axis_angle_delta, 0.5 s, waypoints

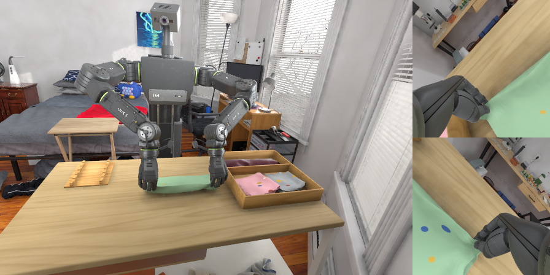R 577 -92 38, -25 -4 -97, 97 0 -25, 0, tips 14 36 103, 19 45 106, 3 40 105, -10 38 102, -23 40 92. L 585 136 38, -26 4 -97, -97 0 26, 0, tips 13 -31 104, 18 -43 106, 3 -43 106, -11 -38 102, -23 -40 92. Base. Camera 1226 -97 499, -89 26 -37, 25 96 8

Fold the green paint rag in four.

right position: -3.5 0.1 2.9; rotation: 0.00 -0.97 -0.24 3.4; thumb: 0.5 3.4 -2.3; index: -0.5 -2.7 -1.5; middle: 0.2 -1.0 -0.6; ring: 0.0 0.0 0.0; little: 0.0 0.0 0.0
left position: -2.2 0.0 2.4; rotation: -0.01 -0.95 -0.30 2.6; thumb: 0.6 -3.7 -2.4; index: -0.4 2.5 -1.5; middle: 0.1 1.3 -0.8; ring: 0.0 0.0 0.0; little: 0.0 0.0 0.0
base: 0.0 0.0 0.0
